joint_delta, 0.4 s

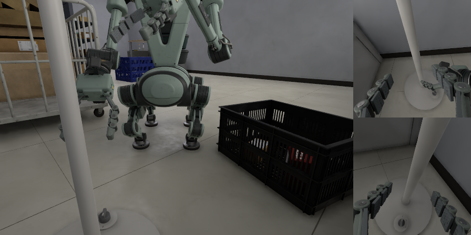R joints 25 5 -20 73 4 -47 10, 749 -113 317, 74 12 -66, 17 -99 1, 84. L joints 34 6 -26 97 24 -71 -2, 702 -13 529, 67 -44 -60, -55 -83 -1, 84. Torso joints 19. Camera 1146 105 487, -95 -4 -31, -5 100 -1

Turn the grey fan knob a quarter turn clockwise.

R504494505482493521509500 L559430486385456592515500
